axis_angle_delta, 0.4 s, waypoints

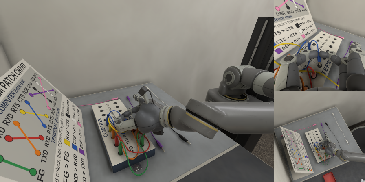R 693 71 893, 57 -72 -40, -77 -63 3, 2, tips 0 -16 158, 30 107 171, 0 10 160, -30 99 174. Base. Camera 766 480 1213, -26 -85 -46, -96 29 1

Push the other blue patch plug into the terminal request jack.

position: -0.6 0.4 0.0; rotation: 0.44 0.89 0.09 0.7; gripper: 0.0; thumb: 0.0 0.6 -0.4; index: 0.0 0.2 -0.1; middle: 0.0 -1.0 -0.5; ring: 0.0 -0.3 0.2
base: 0.0 0.0 0.0
